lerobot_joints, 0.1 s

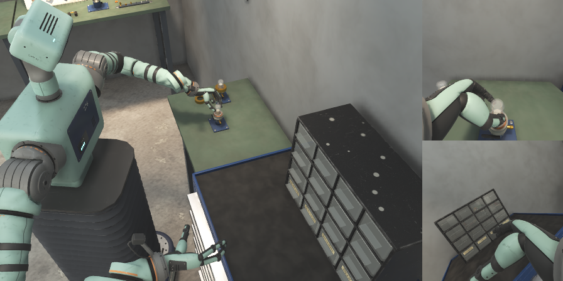R joints 0 65 5 118 -99 24 -123, 476 -297 303, 36 91 -20, 93 -37 3, 81, tips 13 -10 103, 18 89 104, 3 90 105. L joints -13 60 -2 115 34 -45 112, 435 420 97, 52 -44 -73, -66 -75 -1, 13, tips 13 -21 104, 12 -57 105, 6 -36 59. Torso joints 303. Base. Camera 564 -721 1069, -10 69 -71, 99 10 -4
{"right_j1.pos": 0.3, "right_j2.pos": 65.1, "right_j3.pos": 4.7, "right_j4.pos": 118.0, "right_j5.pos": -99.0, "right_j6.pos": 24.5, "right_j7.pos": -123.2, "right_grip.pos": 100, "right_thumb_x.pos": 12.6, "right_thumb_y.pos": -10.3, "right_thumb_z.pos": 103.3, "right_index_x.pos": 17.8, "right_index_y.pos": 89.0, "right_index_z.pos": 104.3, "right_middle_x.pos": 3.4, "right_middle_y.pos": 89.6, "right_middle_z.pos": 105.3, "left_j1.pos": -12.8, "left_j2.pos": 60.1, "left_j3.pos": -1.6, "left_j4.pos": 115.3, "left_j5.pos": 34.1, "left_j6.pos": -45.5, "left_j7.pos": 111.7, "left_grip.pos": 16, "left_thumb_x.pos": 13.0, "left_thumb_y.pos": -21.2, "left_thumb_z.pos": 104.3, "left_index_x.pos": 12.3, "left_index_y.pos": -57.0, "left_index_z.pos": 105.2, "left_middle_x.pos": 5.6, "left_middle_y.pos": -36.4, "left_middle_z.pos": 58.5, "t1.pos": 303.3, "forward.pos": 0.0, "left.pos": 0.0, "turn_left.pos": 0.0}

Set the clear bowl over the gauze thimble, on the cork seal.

{"right_j1.pos": 0.3, "right_j2.pos": 65.1, "right_j3.pos": 4.7, "right_j4.pos": 118.0, "right_j5.pos": -99.0, "right_j6.pos": 24.5, "right_j7.pos": -123.2, "right_grip.pos": 100, "right_thumb_x.pos": 12.6, "right_thumb_y.pos": -10.3, "right_thumb_z.pos": 103.3, "right_index_x.pos": 17.8, "right_index_y.pos": 89.0, "right_index_z.pos": 104.3, "right_middle_x.pos": 3.4, "right_middle_y.pos": 89.6, "right_middle_z.pos": 105.3, "left_j1.pos": -12.8, "left_j2.pos": 59.5, "left_j3.pos": -2.0, "left_j4.pos": 114.8, "left_j5.pos": 33.4, "left_j6.pos": -45.0, "left_j7.pos": 111.3, "left_grip.pos": 0, "left_thumb_x.pos": 13.0, "left_thumb_y.pos": -28.2, "left_thumb_z.pos": 103.3, "left_index_x.pos": 13.2, "left_index_y.pos": -50.0, "left_index_z.pos": 104.2, "left_middle_x.pos": 5.6, "left_middle_y.pos": -36.4, "left_middle_z.pos": 55.5, "t1.pos": 303.4, "forward.pos": 0.1, "left.pos": 0.0, "turn_left.pos": 0.0}
